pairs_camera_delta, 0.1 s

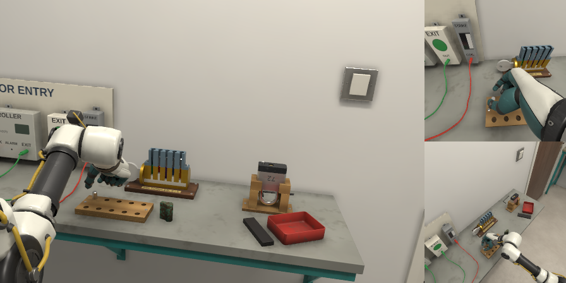R -292 100 891, -59 64 49, 46 -23 86, 12, tips 15 28 124, 15 66 125, 6 44 74, -10 40 66, -22 39 60. Base. Camera 441, 7 -95 -29

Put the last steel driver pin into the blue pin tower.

position x=-1 y=+20 z=+7 grip=+1 thumb thumb_x=+0 thumb_y=-1 thumb_z=+0 index index_x=+0 index_y=+0 index_z=+0 middle middle_x=+0 middle_y=+0 middle_z=+0 little little_x=+0 little_y=+0 little_z=+0 | base forward=+0 left=+0 turn_left=+0.0
